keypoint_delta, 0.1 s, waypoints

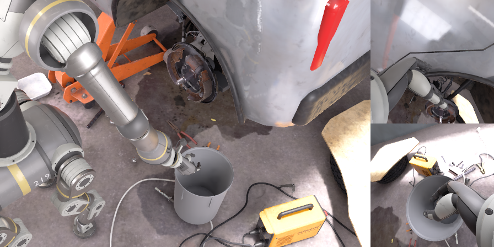R 105 1553 1016, 39 55 73, 56 49 -67, 13, tips 12 21 105, 13 57 105, 5 36 62, -9 34 53, -18 32 48. L -267 1065 1418, 94 26 -24, -24 -3 -97, 81, tips 13 10 103, 18 -89 104, 3 -89 105, -11 -90 102, -24 -88 86. Camera 1915, 3 79 61, 100 -4 0

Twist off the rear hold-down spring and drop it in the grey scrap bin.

R489492519507478511503493507t500501499i500499500m500500500r500500502l500500500 L500500500499500500499499500
